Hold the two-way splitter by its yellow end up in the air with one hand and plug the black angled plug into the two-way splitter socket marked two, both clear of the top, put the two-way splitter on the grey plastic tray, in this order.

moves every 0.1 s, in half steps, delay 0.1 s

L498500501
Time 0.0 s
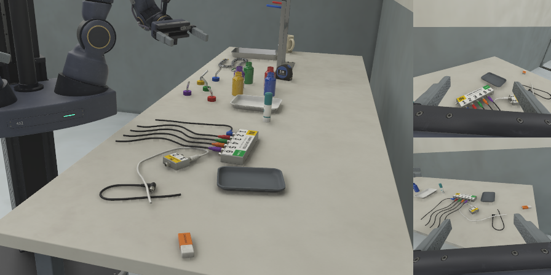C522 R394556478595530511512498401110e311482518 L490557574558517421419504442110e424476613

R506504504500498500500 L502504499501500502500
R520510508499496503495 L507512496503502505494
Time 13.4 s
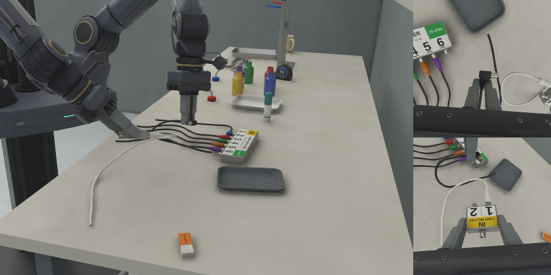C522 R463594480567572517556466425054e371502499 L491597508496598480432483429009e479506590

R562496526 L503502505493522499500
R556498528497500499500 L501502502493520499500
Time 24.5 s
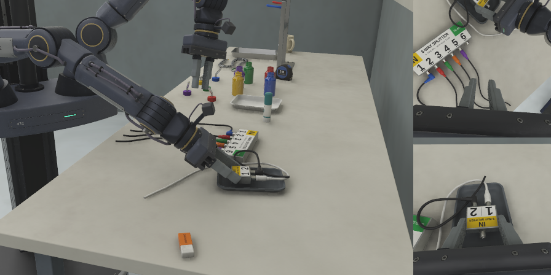C522 R522620482580560497497500400054e409553514 L498581531490596473417477450020e472498614

R496502500
hold
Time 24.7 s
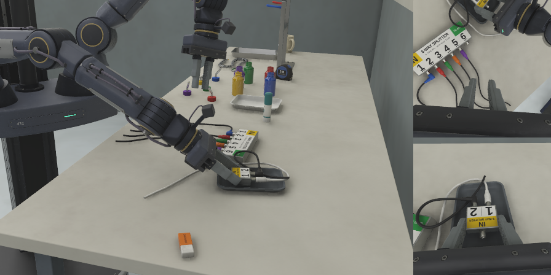C522 R522620482580560497496500400054e409553514 L498581531490596473417477450020e472498614

R496500500
hold
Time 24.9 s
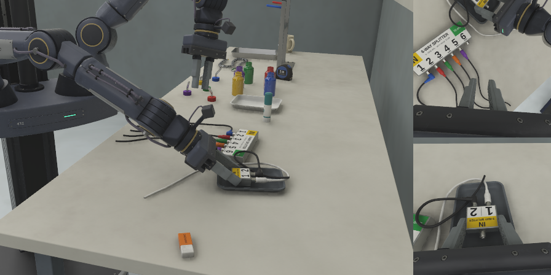C522 R522620482580559497497500400054e409554514 L498581531490596473417477450020e472498614

hold
R496500502501500502510
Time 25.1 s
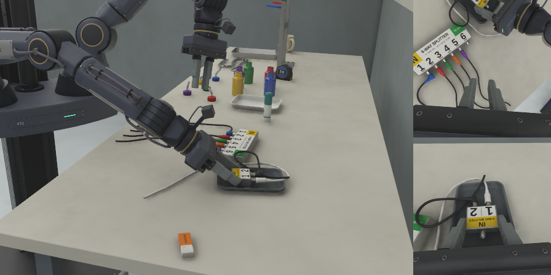C522 R522620482580559497497500400054e409554514 L498581531490596473417477450020e472498614

R496500502501500502508
hold
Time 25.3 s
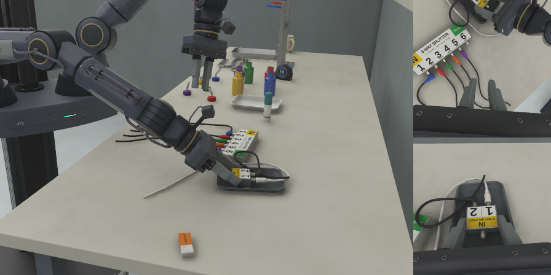C522 R522620482580560498497501400054e409554514 L498581531490596473417477450020e472498614

hold
hold
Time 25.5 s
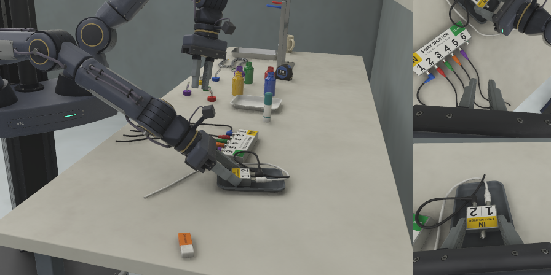C522 R522621482580560498497501400062e409554514 L498581531490596473417477450020e472498614

hold
R496494500
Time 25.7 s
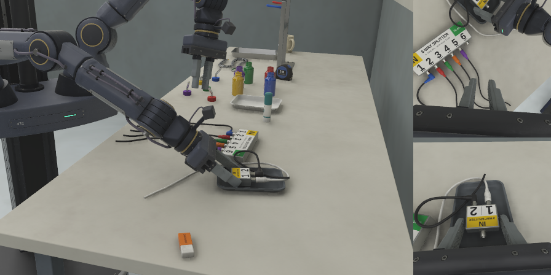C522 R522621482580560498497501400062e409555514 L498581531490596473417477450020e472498614

R494490501
R492486502
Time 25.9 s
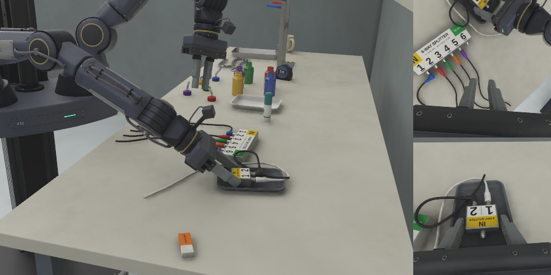C522 R521620482580560498497501400062e409554514 L498581531490596473417477450020e472498614

R485474501
R478462500
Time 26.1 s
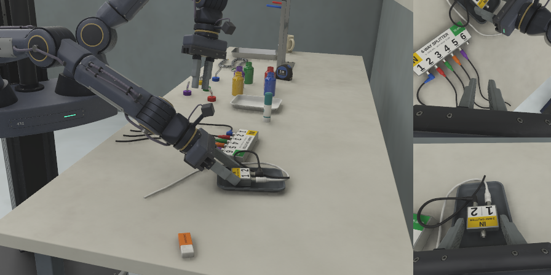C522 R520618482580560498497501400062e408550513 L498581531490596473417477450020e472498614

R467446501
R459436502
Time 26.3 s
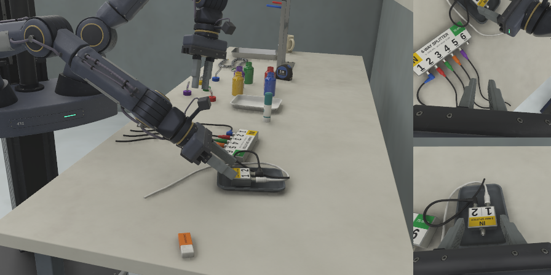C522 R518614482580560498497501400062e408546513 L498581531490596473417477450020e472498614

R454430502
R454430502
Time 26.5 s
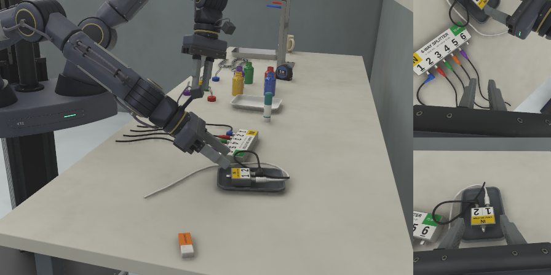C522 R514607482580560498497500400062e405537512 L498581531490596473417477450020e472498614

R462446501
R476466501e487466506
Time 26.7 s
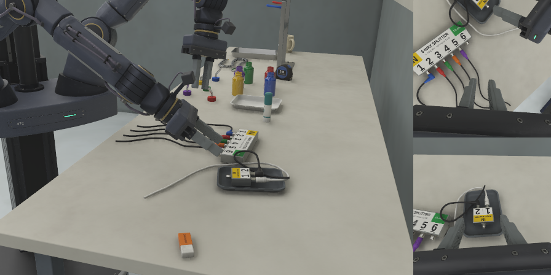C522 R509600482580560497497500400062e401527511 L498581531490596473417477450020e472498614

R487486500
R494494501
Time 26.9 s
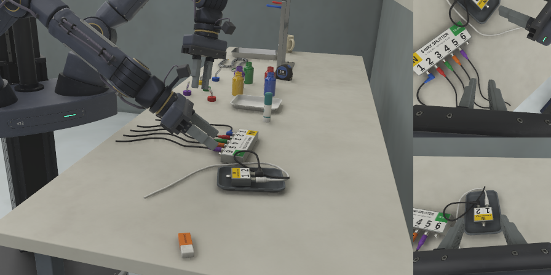C522 R508598482580560498497501400062e399523511 L498581531490596473417477450020e472498614

hold
hold
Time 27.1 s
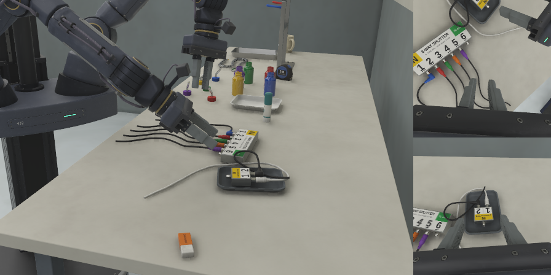C522 R507598482580560498497501400062e398522511 L498581531490596473417477450020e472498614

hold
hold
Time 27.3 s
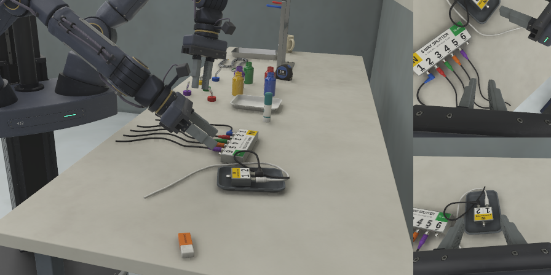C522 R507598482580560498497501400062e398522511 L498581531490596473417477450020e472498614

hold
hold
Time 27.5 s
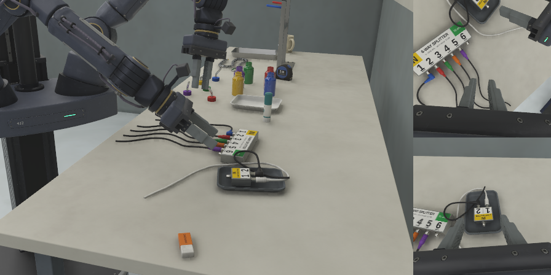C522 R507598482580560498497501400062e398522511 L498581531490596473417477450020e472498614

hold
hold
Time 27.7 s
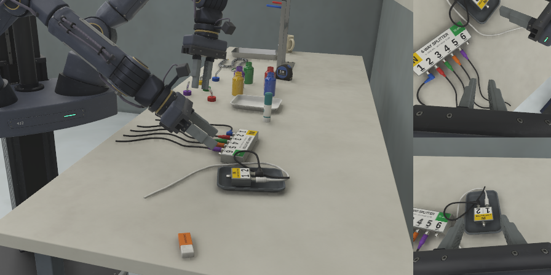C522 R507598482580560498497501400062e398522511 L498581531490596473417477450020e472498614

done
